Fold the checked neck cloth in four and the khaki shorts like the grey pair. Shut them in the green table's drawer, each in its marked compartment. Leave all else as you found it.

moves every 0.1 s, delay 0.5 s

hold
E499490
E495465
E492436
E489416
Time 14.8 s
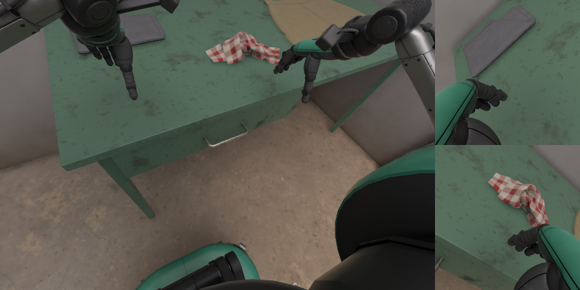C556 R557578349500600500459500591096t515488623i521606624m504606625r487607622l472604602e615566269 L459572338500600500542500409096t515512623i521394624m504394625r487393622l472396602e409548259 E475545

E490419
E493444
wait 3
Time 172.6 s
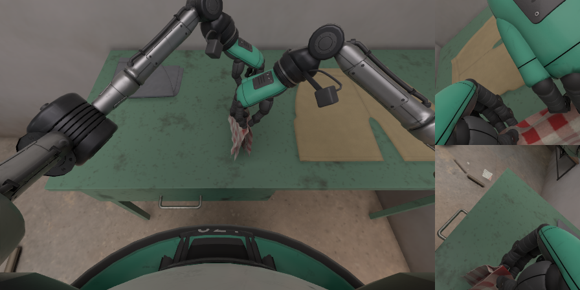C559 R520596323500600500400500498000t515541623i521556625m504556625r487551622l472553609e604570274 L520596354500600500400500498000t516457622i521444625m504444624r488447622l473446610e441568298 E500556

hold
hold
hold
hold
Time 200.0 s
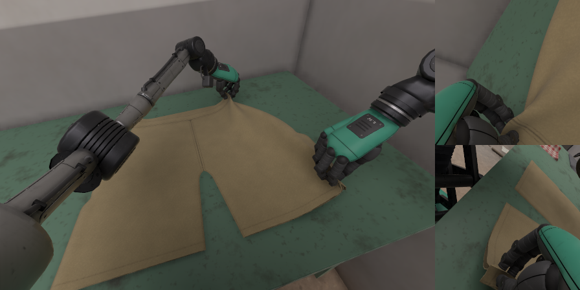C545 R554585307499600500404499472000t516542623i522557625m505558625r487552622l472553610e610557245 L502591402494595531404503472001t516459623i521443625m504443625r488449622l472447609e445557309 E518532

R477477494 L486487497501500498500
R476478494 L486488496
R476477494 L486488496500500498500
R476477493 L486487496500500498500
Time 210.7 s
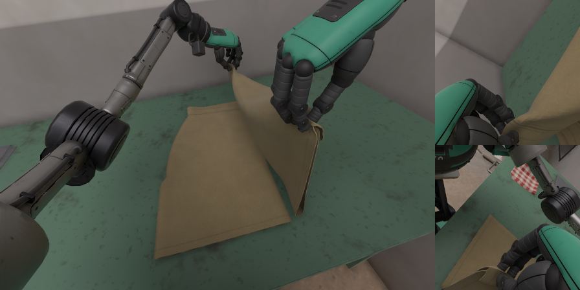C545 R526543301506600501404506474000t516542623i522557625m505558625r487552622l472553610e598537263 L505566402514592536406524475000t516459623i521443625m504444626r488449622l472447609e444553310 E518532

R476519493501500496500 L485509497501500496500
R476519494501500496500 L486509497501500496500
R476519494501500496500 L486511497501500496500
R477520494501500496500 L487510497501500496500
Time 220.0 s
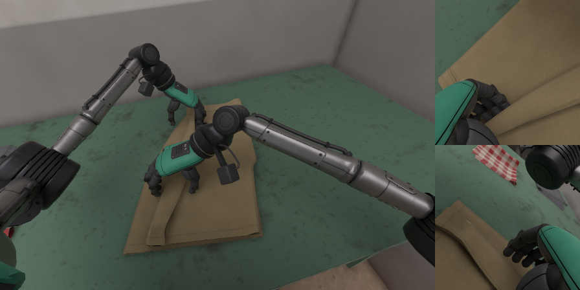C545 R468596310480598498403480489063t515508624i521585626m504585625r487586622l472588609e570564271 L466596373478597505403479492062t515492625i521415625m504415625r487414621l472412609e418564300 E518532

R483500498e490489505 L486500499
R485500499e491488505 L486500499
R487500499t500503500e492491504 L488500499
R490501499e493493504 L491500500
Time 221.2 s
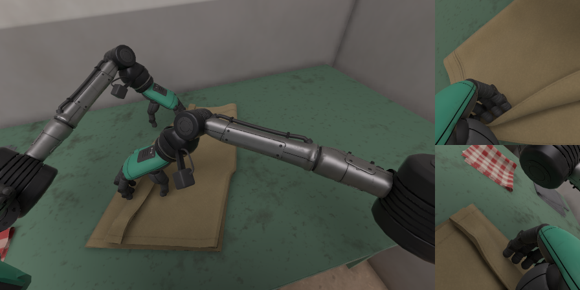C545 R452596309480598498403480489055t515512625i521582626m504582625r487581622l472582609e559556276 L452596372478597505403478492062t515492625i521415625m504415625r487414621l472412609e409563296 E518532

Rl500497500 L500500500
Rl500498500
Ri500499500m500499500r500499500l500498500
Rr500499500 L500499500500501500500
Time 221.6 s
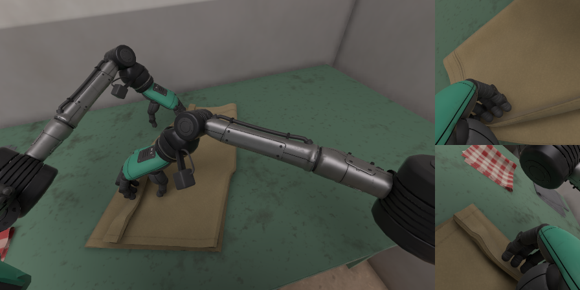C545 R452597309479598498403479489044t515518624i521577625m504576625r487574622l472576609e559556276 L452596372478597505403478492062t515492625i521415625m504415625r487414621l472412609e409563296 E518532

Rm500499500 L500498501500503501500
R500501500r500499500l500499500e501496501 L500497501499506501500
R500502500e501493502 L500496502499510500500
R500503500e501493502 L500495504499513500500
L499495505499512500500
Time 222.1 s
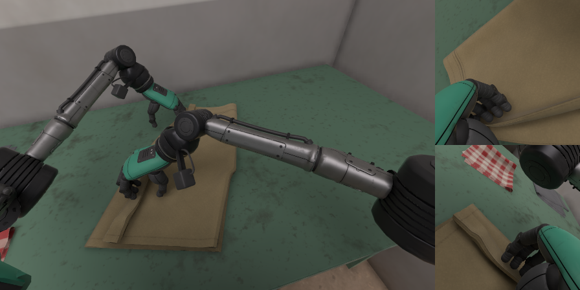C545 R452597309479598498403479489042t516518624i521575625m504574625r487570622l472572609e559556276 L452596372478597505403478492062t515492625i521415625m504415625r487414621l472412609e410563296 E518532

Rm500499500 L497496504499509501500
L492498503
Rr500499500 L488499502
Ri500499500 L486499502
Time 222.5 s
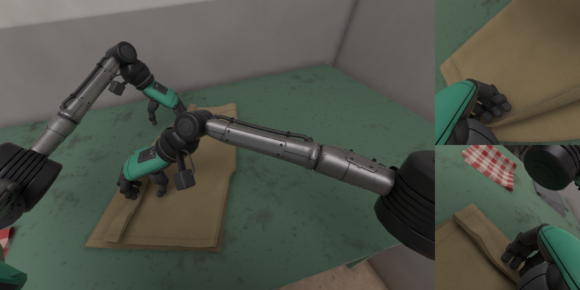C545 R452597309479598498403479489041t516518624i521575625m504573625r487569622l472571609e559555276 L452595373478597506403478500062t515492625i521415625m504415625r487414621l472412609e411562298 E518532

L487499502
L488501503
Rl500499500 L488503503
L489504502
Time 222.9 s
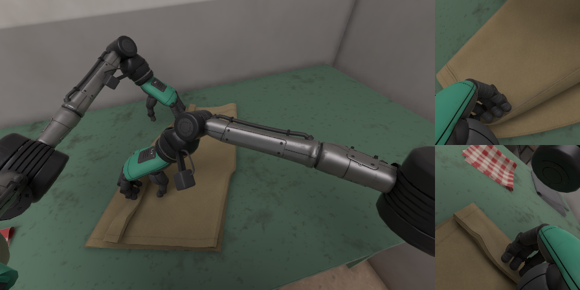C545 R452597309480598498403479489040t516518624i521575625m504572625r487569622l472571609e559554277 L450594374478597508404477513062t515492625i521415625m504415625r487414621l472412609e415560301 E518532

L490504502
L493504501
L495503501
L497502501
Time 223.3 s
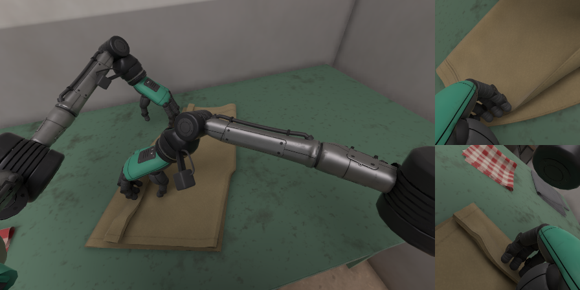C545 R452597309480598498403480489040t516518624i521574625m504572625r487568622l472571609e559554277 L445594375478597508404477513062t515492625i521415625m504414625r487414621l472412609e413559301 E518532

hold
hold
hold
hold
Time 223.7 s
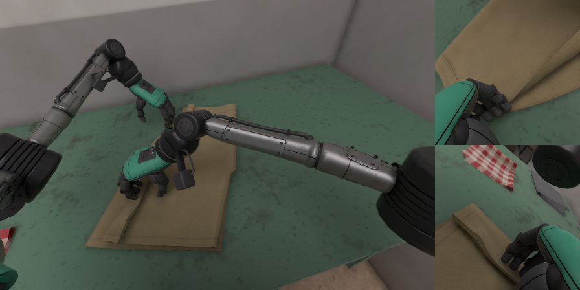C545 R452597309480598498403480489040t516518624i521574625m504572625r487568622l472570609e559554277 L441596376478597508404477513062t515492625i521415625m504415625r487414621l472412609e413559300 E518532

hold
L500497499
L499494499500501500500
L498490499
L498488499499501500500
L499486497499502500500
L500486496499502499500
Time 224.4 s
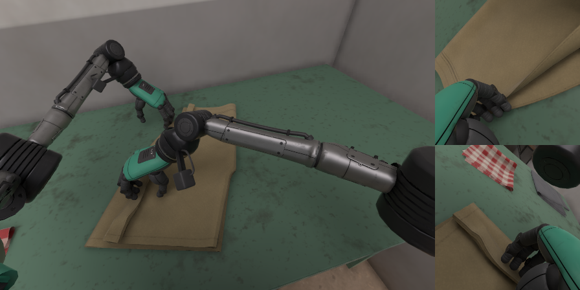C545 R452597309480598498403480489040t516518624i521574625m504572625r487568622l472570609e559554277 L441596376478597508404477513062t515492625i521415625m504415625r487414621l472412609e413559300 E518532

L501490494499502500500
L502494492499501500500
L504498489
L506498486
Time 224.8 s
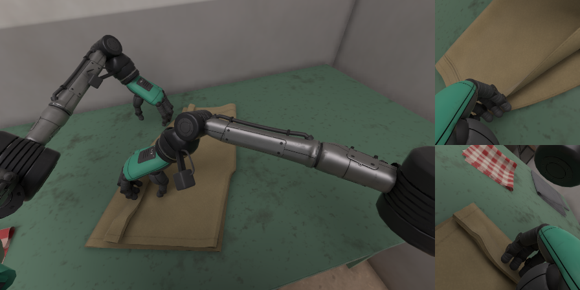C545 R452597309480598498403480489040t516518624i521574625m504572625r487568622l472570609e559554277 L440593376478597508404477514062t515492625i521415625m504415625r487414621l472412609e412558301 E518532

L509499482
L510499481
L511500480e486503489
L511500480
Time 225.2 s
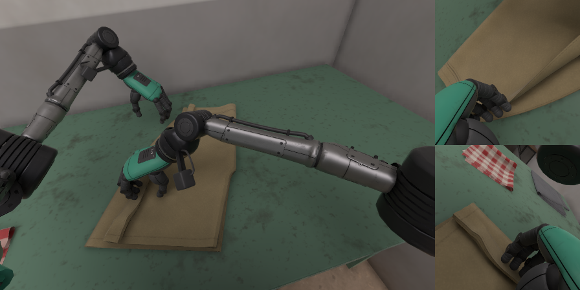C545 R452597309480598498403480489040t516518624i521574625m504572625r487568622l472570609e559554277 L441588373478597507404478517062t515492625i521415625m504415625r487414621l472412609e412557300 E518532

L510500481
L509500482
L508503482
L507507483
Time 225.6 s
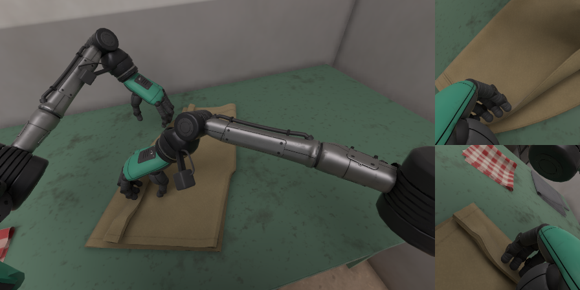C545 R452597309480598498403480489040t516518624i521574625m504572625r487568622l472570609e559554277 L444588367479597507404478517062t515492625i521415625m504415625r487414621l472412609e407560297 E518532

L506511485
L503513489
L497514494
L490512498
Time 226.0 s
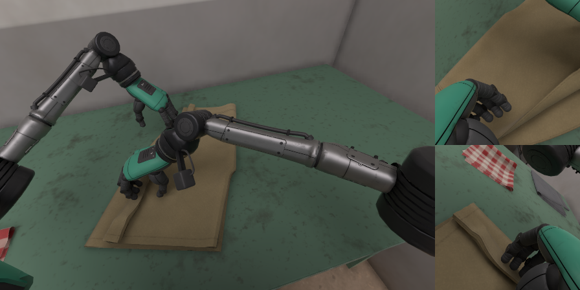C545 R452597309480598498403480489040t516518624i521574625m504572625r487568622l472570609e559554277 L449588359479597507404478517062t515492625i521415625m504415625r487414621l472412609e402561293 E518532

L485507501
L482503503
L482500504
L481500504
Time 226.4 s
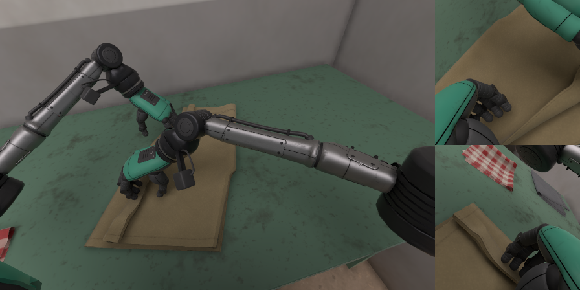C545 R452597309480598498403480489040t516518624i521574625m504572625r487568622l472570609e559554277 L451592353479597507404478517062t515492625i521415625m504415625r487414621l472412609e399562289 E518532

L481500503
L483501503
L486501503
L490501502
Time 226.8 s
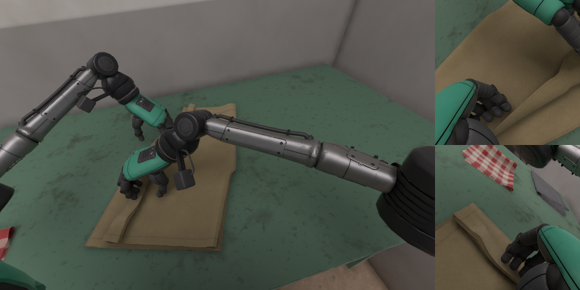C545 R452597309480598498403480489040t516518624i521574625m504572625r487568622l472570609e559554277 L446595353479597507404478517062t515492625i521415625m504415625r487414621l472412609e396562286 E518532

L493502501
L496503501
L498503500
L500502500
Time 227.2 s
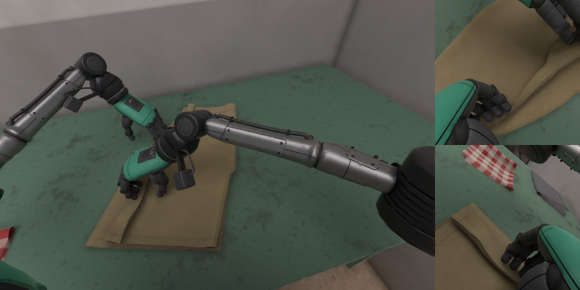C545 R452597309480598498403480489040t516518624i521574625m504572625r487568622l472570609e559554277 L438595354479597507404478517062t515492625i521415625m504415625r487414621l472412609e394560285 E518532

hold
hold
L500500500
hold
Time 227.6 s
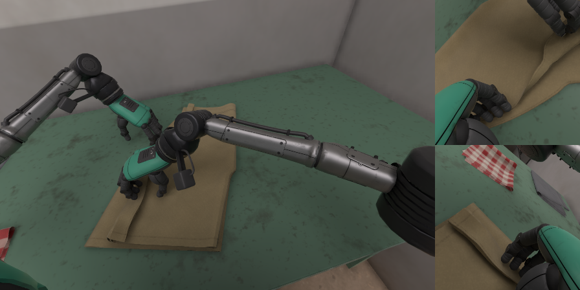C545 R452597309480598498403480489040t516518624i521574625m504572625r487568622l472570609e559554277 L435596355479597507404478517062t515492625i521415625m504415625r487414621l472412609e393560284 E518532

hold
R499499500500501501500t499496501i500504501m500505501r500506501l501504501
R498497501500503501500t499490501i500511501m500512501r500516501l500516501
R498494503500505502500t499487500i500514500m500516500l500518500 L500501500
R497492504500506503500t500488499r500512499l501512499
R497491505500508504500t500491499i500505499r500509499l501507498 L500501500
R497493506500510504500t500497500
R497497508500513503500t500501500i500501500 Li501500501
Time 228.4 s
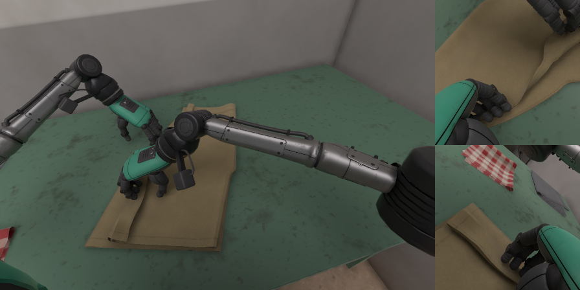C545 R452597309479598498403479489042t516517624i521575625m504573625r487569622l472571610e559554277 L435596355479597507404478517062t515492625i521415625m504415625r487414621l472412609e393560284 E518532

R496500509500515503500t500502500
R497502510501517503500
R496501509501516503500 Li500499500
R493501506501510503500e499501500
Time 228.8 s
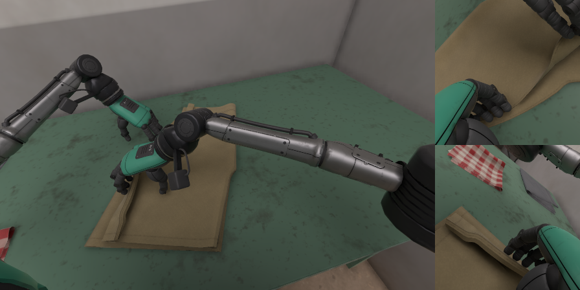C545 R451594311476597500403476498070t515504624i521588625m504589625r487587622l473589609e561553277 L435597355479597507404478517062t515492625i521415625m504415625r487414621l472412609e393560284 E518532

R490502503500505502500e492508500
R487502502
R486501502 Li500499499
R485501502
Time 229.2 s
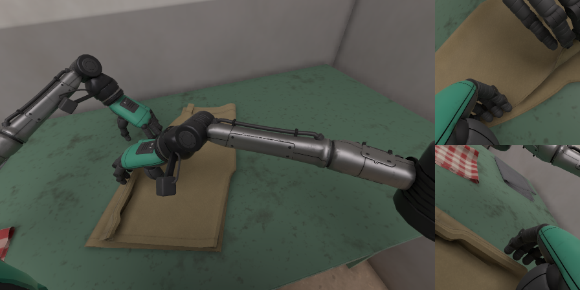C545 R449594315472596505406472518070t515504624i521589625m504589625r487590622l473592608e563550277 L435596355479598507404478517062t515492624i521415626m504415625r487414621l472412609e393560284 E518532

R486500502
R486500502 Li500499500
R486500502
R486500502
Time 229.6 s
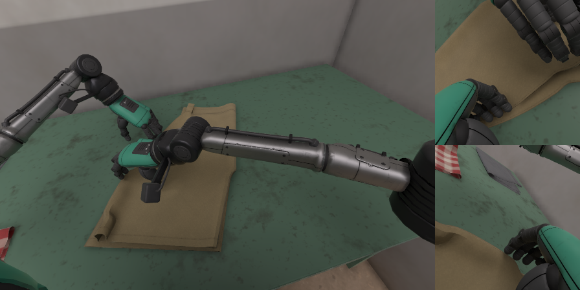C545 R446594317470595508409469527070t515504624i521589625m504589625r487590622l473592608e561551277 L435596355479598507404478517062t515492624i521415626m504415625r487414621l472412609e393560284 E518532

R486499502
R486500502
R487500503
R489500502 Li500499501
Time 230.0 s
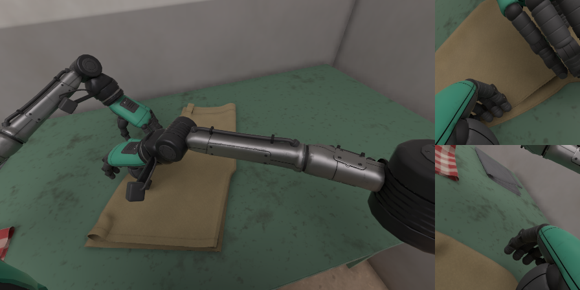C545 R440594317470595508409469527070t515504624i521589625m504589625r487590622l473592608e555552277 L435597355479598507404478517062t515492624i521415625m504415625r487414621l472412609e393560284 E518532

R490500501
R493501501
R495500501
hold
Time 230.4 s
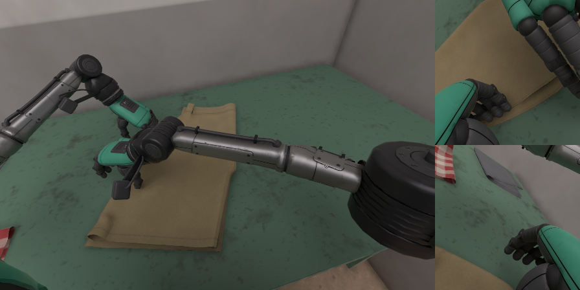C545 R434594318470595508409469527070t515504624i521589625m504589625r487590622l473592608e549552277 L435597355479597507404478517062t515492624i521415625m504415625r487414621l472412609e393560284 E518532

hold
R500500500
R499500498
R499500494 Li500499499
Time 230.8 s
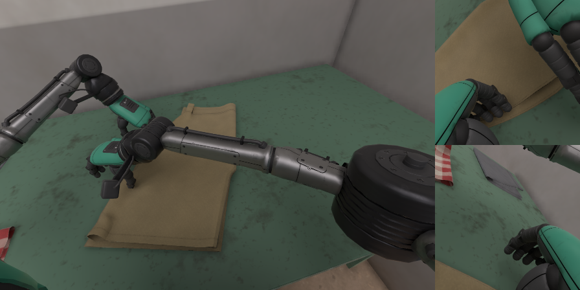C545 R430595319470595508409469527070t515504624i521589625m504589625r487590622l473592608e544552277 L435596355479598507404478517062t515492624i521415626m504415625r487414621l472412609e393560284 E518532

R498500490
R497500486
R496500483 Li500499500
R496500482e502506499
R496500482e502508498
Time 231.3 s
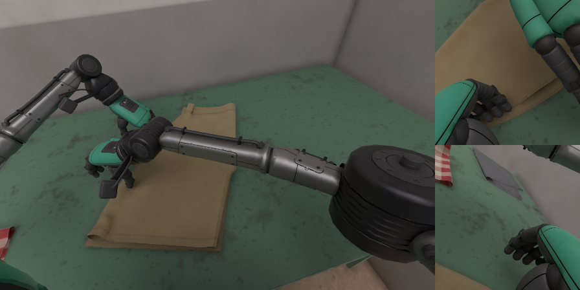C545 R429595319470595509409469527070t515504624i521589625m504589625r487590622l473592608e543552277 L435596355479598507404478517062t515492624i521415626m504415625r487414621l472412609e393560284 E518532

R496500481
R496500481
R496500481 Li500499501
R496500481
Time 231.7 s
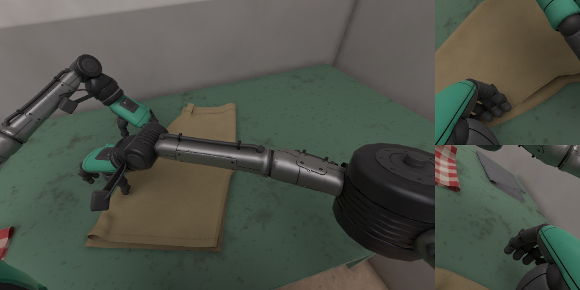C545 R428595314470595509409469527070t515504624i521589625m504589625r487590622l473592608e544552277 L435597355479598507404478517062t515492624i521415625m504415625r487414621l472412609e393560284 E518532

R496500481
R496500481e499508498
R496500481t501500501e498514496
R496500480e498514495
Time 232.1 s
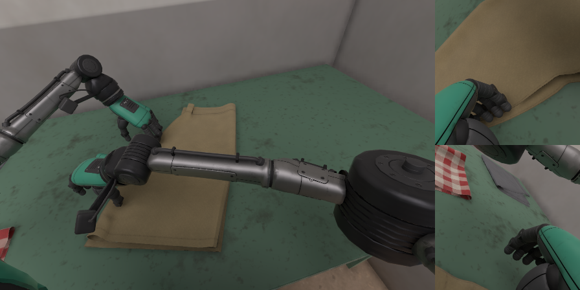C545 R426595306470595509409469527070t514504624i521589625m504589625r487590622l473592608e545554277 L435597355479597507404478517062t515492624i521415625m504415625r487414621l472412609e393560284 E518532

R496500480
R497500483
R498501486 Li500498499
R498503490
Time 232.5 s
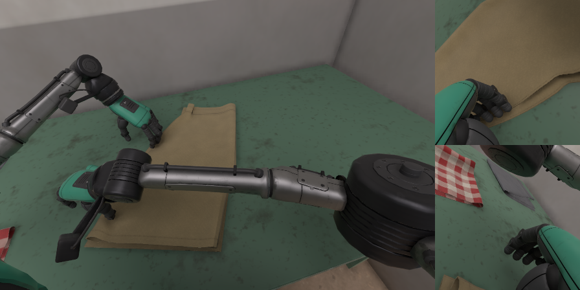C545 R425595298470595509409469527070t514504624i521589625m504589625r487590622l473592608e545556276 L435597355479598507404478517062t515492624i521415626m504415625r487414621l472412609e393560284 E518532

R499505494t502499499
hold
R500504499
Rt505498500
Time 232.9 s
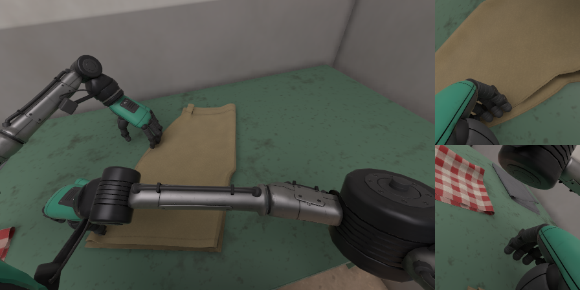C545 R423595291470595509409469527070t514504625i521589625m504589625r487590622l473592608e545560275 L435597355479598507404478517062t515492624i521415626m504415625r487414621l472412609e394560284 E518532

Rt506498500
Lt500497500i500503501m500503500r500503500l500503500
Rt507497501 L500498501t500492500i500510500m500508500r500509500l500509500
L501495502t500488500i500513500m500512500r500512500l500512500
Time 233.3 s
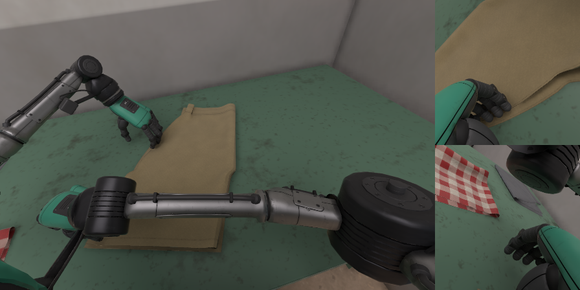C545 R423595288470595509409469527069t512506624i521589625m504589625r487590622l473592608e544561274 L435597355479597507404478517062t515492624i521414625m504415625r487414621l472412609e393560284 E518532

Rt507497501 L501491503t500489500i500512500m500512500r500512500l500512500
L502487504t500490500i500512500m500512500r500512500l500512500
Rt505497500 L503485505t500490500i500512500m500512500r500512500l500512500
Rt504496500 L504486506t500490500i500505500m500507500r500505500l500505500
L506490507501500499500t500496500i500505500m500505500r500505500l500504500
L508494508502499498500t500496500m500503500
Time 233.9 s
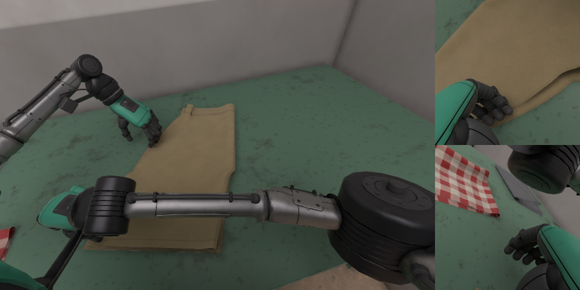C545 R423595288471595509409469526069t515505624i521589625m504589625r487590622l473592608e544561274 L435596355479597507404478517047t515485625i521423625m504422625r487423622l472421609e394560284 E518532

L511496509503499498500t500497499m500501500
L514497510504499498500t500490497i500505498m500503499
L518498510504499497500t500498500i500501500m500501500
Rt503496499 L520498511503498497500t500495499i500503500m500502500
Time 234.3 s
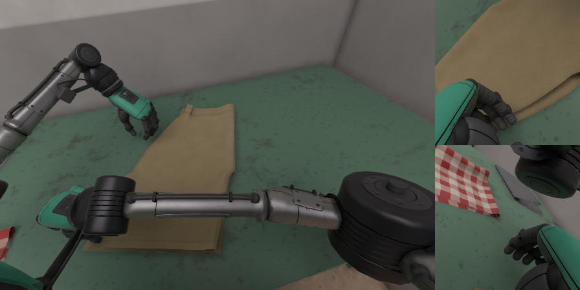C545 R423595288471595509409469526069t516505625i521589625m504589625r487590622l473592608e544561274 L436591357479597507404478517020t515472625i521437625m504437625r487436622l472435609e396559287 E518532

Rt503495499 L523498512503498497500t501492498i500504499m500502499
L524498512504499497500t500502501i500498500m500499500
Rt502496500 L525498512504499497500
L526498512504499497500i500496501
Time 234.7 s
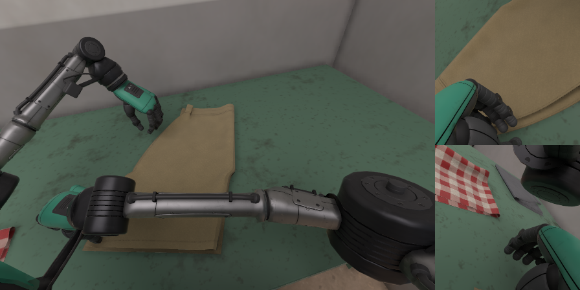C545 R423595288471595509409469527069t516505625i521589625m504589625r487590622l473592608e544561274 L441589361481598510403480515011t516466624i521441625m504439625r487439622l472437609e399560290 E518532

L527499512504499497500
Rt501496500 L527499513504498497500
L527499513504498497500
L527498513504499497500
